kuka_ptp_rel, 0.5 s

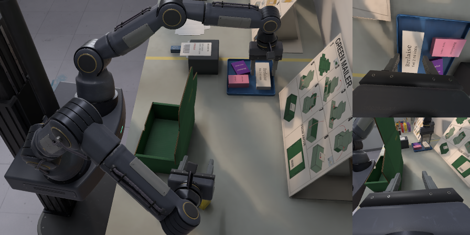R joints 1 37 -29 77 59 99 -126, 516 -193 146, -1 94 -34, 100 1 0, 58. L joints 3 58 -13 36 -8 83 -92, 655 323 31, 0 0 -100, -99 -13 0, 63. Torso joints 395. Base. Camera 656 -811 1039, -19 64 -74, 97 22 -6

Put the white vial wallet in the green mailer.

L: PTP_REL {A1 0.17, A2 0.27, A3 0.03, A4 0.27, A5 0.00, A6 -0.48, A7 -0.03}
L: GRIP(59.3)
